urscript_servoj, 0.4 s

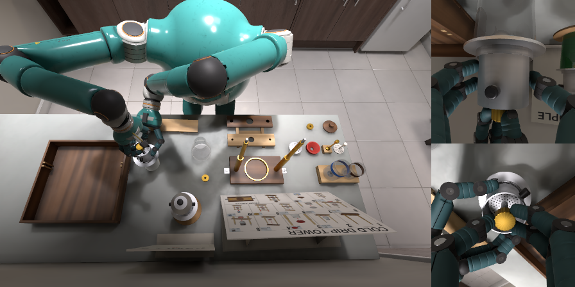R joints 116 80 -72 128 107 -90 108, 395 -192 170, 1 -1 -100, 84 -54 1, 15, tips 0 -16 145, 12 16 146, -12 16 146. L joints 147 -2 -102 107 -123 91 -130, 391 -193 125, 86 -13 -49, 16 99 0, 52, tips 0 35 145, 12 -34 146, -12 -33 146. Torso joints 392. Base. Camera 655 71 812, -41 -1 -91, -7 100 2
servoj([2.0253, 1.3954, -1.2517, 2.2415, 1.8613, -1.5706, 1.8904]) # right
rq_move(224) # right
set_thumb([0.000, -0.016, 0.145]) # right
set_index([0.012, 0.016, 0.146]) # right
set_middle([-0.012, 0.016, 0.146]) # right
servoj([2.5661, -0.0305, -1.7770, 1.8685, -2.1549, 1.5805, -2.2747]) # left
rq_move(150) # left
set_thumb([0.000, 0.035, 0.145]) # left
set_index([0.012, -0.034, 0.146]) # left
set_middle([-0.012, -0.033, 0.146]) # left
set_torso([0.392])
set_base([0.000, 0.000, 0.0000])

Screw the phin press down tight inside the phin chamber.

servoj([2.0518, 1.3924, -1.2853, 2.2334, 1.8661, -1.5578, 2.7325]) # right
rq_move(254) # right
set_thumb([0.000, -0.003, 0.140]) # right
set_index([0.012, 0.005, 0.142]) # right
set_middle([-0.012, 0.004, 0.142]) # right
servoj([2.5678, -0.0319, -1.7752, 1.8688, -2.1521, 1.5825, -2.2752]) # left
rq_move(180) # left
set_thumb([0.000, 0.022, 0.142]) # left
set_index([0.012, -0.022, 0.145]) # left
set_middle([-0.012, -0.023, 0.144]) # left
set_base([0.000, 0.000, 0.0001])
